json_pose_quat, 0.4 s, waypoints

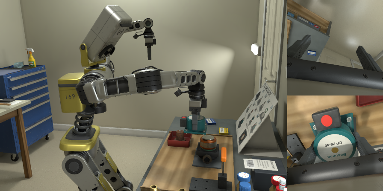R 497 -176 176, -1 0 -100, 28 96 0, 81. L 312 448 404, 0 0 -100, 0 100 0, 110. Base. Camera 287 -1325 615, -1 97 -25, 100 0 -4
{"right": {"position": [0.497, -0.176, 0.176], "rotation": [0.003, -0.140, -0.990, 0.000], "gripper": 0.081}, "left": {"position": [0.312, 0.448, 0.404], "rotation": [0.000, 0.001, -1.000, 0.000], "gripper": 0.110}, "base": [0.000, 0.000, 0.000]}

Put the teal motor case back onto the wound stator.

{"right": {"position": [0.548, -0.190, 0.159], "rotation": [0.000, -0.140, -0.990, 0.000], "gripper": 0.070}, "left": {"position": [0.311, 0.448, 0.404]}}
